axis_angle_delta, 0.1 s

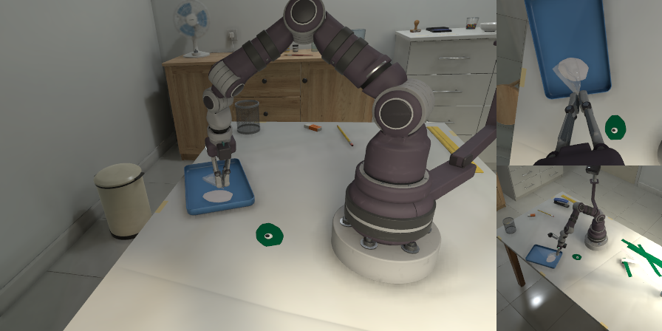R 276 158 824, 24 -7 -97, -28 -96 -1, 2. Camera -249 417 1147, 76 -47 -45, -55 -83 -6

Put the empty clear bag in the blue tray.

position: 6.0 -2.9 -1.0; rotation: -0.29 -0.96 0.02 13.1; gripper: 0.0
